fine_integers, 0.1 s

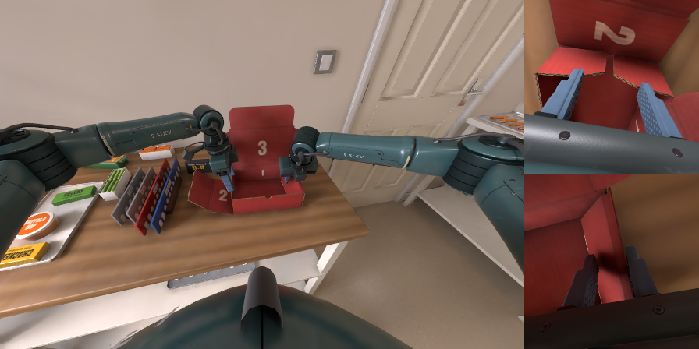R 558 -108 51, 35 0 -94, 11 -99 4, 32. L 523 102 82, 3 -14 -99, 100 9 1, 62. Base. Head 0 42. Camera 111 0 475, 74 0 -67, 0 -100 0
55777,-10814,5102,30640,1860,5569,3214,52318,10212,8241,20365,22343,-1342,6177,0,0,0,2,7341

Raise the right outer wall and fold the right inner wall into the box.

55702,-11167,3416,30064,1961,7895,2763,52174,10253,7368,20448,22405,-1364,6237,-8,20,2,-1,7341
